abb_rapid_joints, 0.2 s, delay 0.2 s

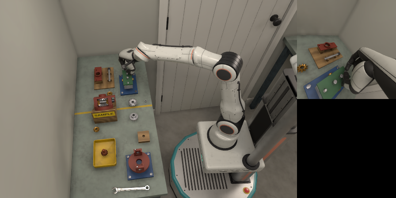R joints 32 11 98 -37 42 31, 596 -375 74, 4 -3 -100, 55 -84 5, 0, tips 24 52 154, 27 80 157, 9 62 93, -14 59 84, -31 58 76. Torso joints 349. Base. Camera 503 617 1147, -2 -59 -81, -100 4 0
MoveAbsJ [31.6,11.4,98.1,-37.0,41.6,31.4], vmax, fine, tool0;
g_MoveTo 0.0;
Set_thumb [24.1,51.8,154.5];
Set_index [27.1,79.7,157.4];
Set_middle [9.0,62.4,93.4];
Set_ring [-13.9,59.3,83.8];
Set_little [-30.6,57.9,75.9];
Set_torso [348.8];
Set_base [0.0,0.0,0.0];

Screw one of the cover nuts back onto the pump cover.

MoveAbsJ [27.4,14.2,94.7,-52.2,54.8,51.1], vmax, fine, tool0;
Set_thumb [26.3,65.2,148.4];
Set_index [28.5,64.7,149.4];
Set_middle [9.1,63.3,91.3];
Set_ring [-14.9,60.3,81.9];
Set_little [-30.7,58.4,74.4];
Set_base [-0.1,0.1,0.0];
